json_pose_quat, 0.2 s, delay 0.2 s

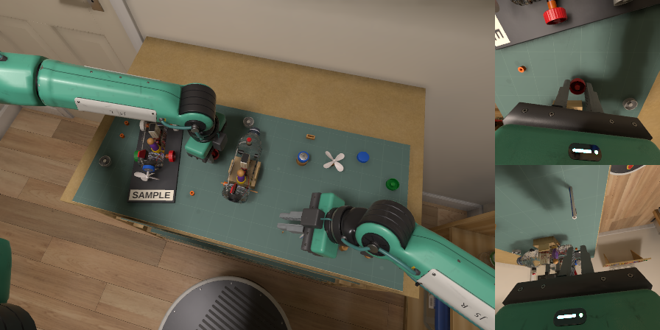R 433 70 107, -23 65 -73, -94 -33 0, 12. L 489 322 46, 0 0 -100, 98 18 0, 29. Base. Camera 306 61 700, 29 24 -93, 58 -82 -3
{"right": {"position": [0.433, 0.070, 0.107], "rotation": [0.215, -0.759, 0.536, 0.301], "gripper": 0.012}, "left": {"position": [0.489, 0.322, 0.046], "rotation": [0.002, 0.639, 0.769, 0.001], "gripper": 0.029}, "base": [0.000, 0.000, 0.000]}

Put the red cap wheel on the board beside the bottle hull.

{"left": {"position": [0.507, 0.274, 0.123], "rotation": [0.001, 0.640, 0.769, 0.001], "gripper": 0.000}}
